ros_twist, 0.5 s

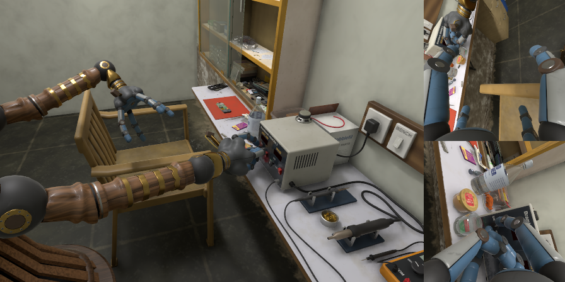R 867 47 72, 84 49 -24, 55 -74 38, 0, tips 0 35 115, 16 0 180, 0 -7 139, -17 -1 181. L 529 286 92, 49 -61 -62, -80 -60 -4, 195, tips 0 110 179, 110 0 179, 0 -110 179, -110 0 179. Camera 496 -652 609, 24 80 -55, 96 -29 0

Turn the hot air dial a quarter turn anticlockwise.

right_twist: {linear: {x: 0.001, y: 0.001, z: 0.002}, angular: {x: -0.23, y: -0.01, z: 0.00}}
right_gripper: {position: 0.000}
right_thumb: {thumb_x: 0.000, thumb_y: 0.000, thumb_z: 0.000}
right_index: {index_x: 0.000, index_y: 0.000, index_z: 0.000}
right_middle: {middle_x: 0.000, middle_y: 0.000, middle_z: 0.000}
right_ring: {ring_x: 0.000, ring_y: 0.000, ring_z: 0.000}
left_twist: {linear: {x: 0.000, y: 0.000, z: 0.000}, angular: {x: 0.00, y: 0.00, z: 0.00}}
left_gripper: {position: 0.195}
left_thumb: {thumb_x: 0.000, thumb_y: 0.000, thumb_z: 0.000}
left_index: {index_x: 0.000, index_y: 0.000, index_z: 0.000}
left_middle: {middle_x: 0.000, middle_y: 0.000, middle_z: 0.000}
left_ring: {ring_x: 0.000, ring_y: 0.000, ring_z: 0.000}
